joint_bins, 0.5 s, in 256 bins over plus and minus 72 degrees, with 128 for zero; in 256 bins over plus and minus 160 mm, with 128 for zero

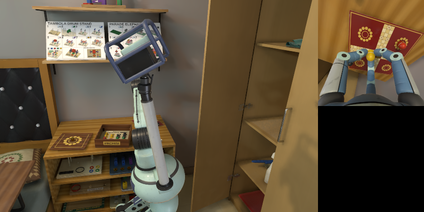R joints 100 51 69 12 63 -18, -130 -626 73, 0 -1 -100, 4 -100 1, 17, tips 0 -17 146, 14 8 146, -14 8 146. Torso joints 169. Base. Camera 86 1085 858, -18 -91 -36, -98 19 1

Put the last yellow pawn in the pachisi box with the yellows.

113 105 156 129 120 117 4 128 127 129 130 129 129 126 129 129 128 128 128 128
